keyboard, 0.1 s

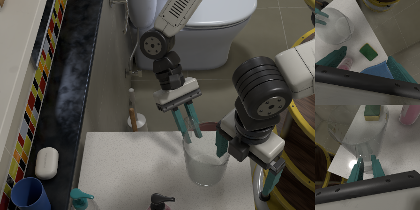R 33 946 600, 30 77 -57, -88 0 -47, 22. L 129 781 412, 0 100 0, 68 0 -73, 110. Camera 1892, -5 80 60, 100 6 0

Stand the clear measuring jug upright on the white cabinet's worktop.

R> z28
